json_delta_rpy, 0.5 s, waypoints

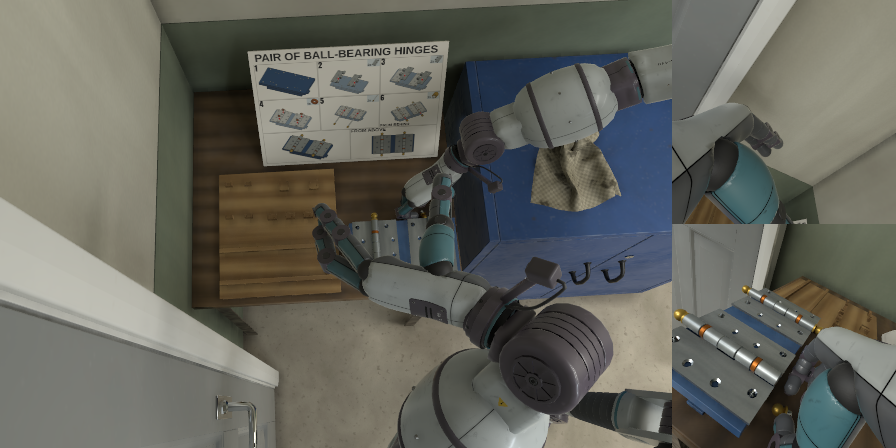R 535 -387 15, -11 18 -98, 85 52 0, 14, tips 24 34 133, 26 82 135, 9 54 93. L 616 -146 707, 43 -82 -37, -85 -51 14, 119, tips 21 14 152, 30 -130 154, 6 -130 154. Base. Camera 602 88 1385, 8 -27 -96, -96 -29 0

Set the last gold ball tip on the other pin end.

{"right": {"position": {"x": -0.2, "y": -0.7, "z": -20.8}, "rotation": {"roll": 0.0, "pitch": 0.0, "yaw": 0.4}, "thumb": {"thumb_x": 0.0, "thumb_y": -0.1, "thumb_z": 0.0}, "index": {"index_x": -0.4, "index_y": 0.5, "index_z": 0.0}, "middle": {"middle_x": 0.0, "middle_y": 0.4, "middle_z": -0.7}}, "left": {"position": {"x": 0.1, "y": -0.1, "z": -0.1}, "rotation": {"roll": -0.1, "pitch": -0.1, "yaw": 0.1}, "thumb": {"thumb_x": -0.1, "thumb_y": 0.0, "thumb_z": 0.0}, "middle": {"middle_x": -0.1, "middle_y": 0.1, "middle_z": 0.0}}}
